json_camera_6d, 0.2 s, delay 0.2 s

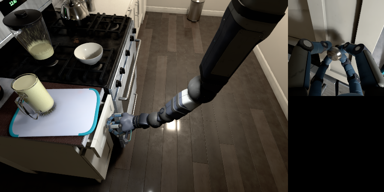R -174 148 816, -90 17 41, -20 -98 -4, 20, tips 0 -24 145, 12 3 144, 2 12 144, -22 1 145. Base. Camera 774, 2 -62 -79
{"arm": {"position": [-0.174, 0.148, 0.816], "rotation": [-0.392, 0.122, -0.912, -0.202, -0.978, -0.044], "gripper": 0.020, "thumb": [0.000, -0.024, 0.145], "index": [0.012, 0.003, 0.144], "middle": [0.002, 0.012, 0.144], "ring": [-0.022, 0.001, 0.145]}, "base": [0.000, 0.000, 0.000]}

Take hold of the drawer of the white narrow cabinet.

{"arm": {"position": [-0.172, 0.146, 0.814], "rotation": [-0.382, 0.122, -0.916, -0.191, -0.980, -0.050], "gripper": 0.005, "thumb": [0.000, 0.000, 0.132], "index": [-0.017, 0.000, 0.122], "middle": [0.000, -0.018, 0.121], "ring": [0.014, 0.000, 0.122]}, "base": [-0.034, -0.102, 0.002]}
